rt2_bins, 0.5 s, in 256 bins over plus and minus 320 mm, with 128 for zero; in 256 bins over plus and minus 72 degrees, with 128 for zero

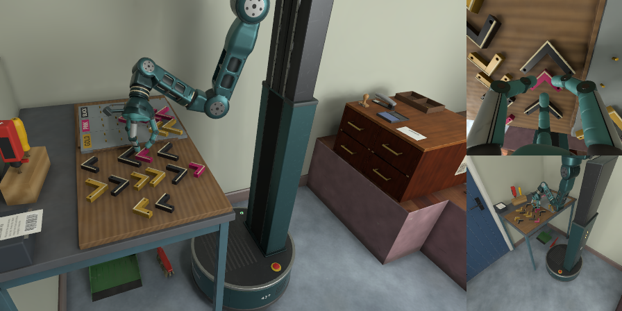R 454 24 930, 7 13 -99, -49 -86 -15, 30, tips 0 -23 153, 20 12 152, -20 12 153. Base. Camera 559 945 1487, -37 -75 -55, -91 40 6

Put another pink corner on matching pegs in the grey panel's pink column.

0 128 128 123 130 127 128 203 128 128 128 128 128 128 128 128 128 128 128 128
